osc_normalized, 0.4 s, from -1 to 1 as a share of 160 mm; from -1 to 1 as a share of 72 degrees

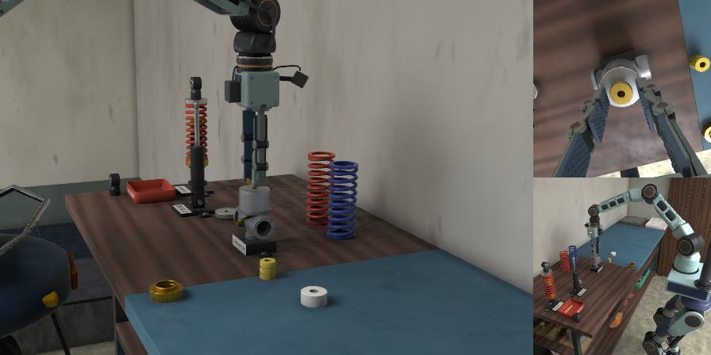R 626 -3 147, 0 0 -100, -3 -100 0, 38. Base. Camera 173 -1177 441, 37 90 -24, 93 -37 1

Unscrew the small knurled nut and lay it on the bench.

[0.001, 0.001, -0.002, 0.004, -0.003, -0.567, 0.45, 0.000, 0.000, 0.000]
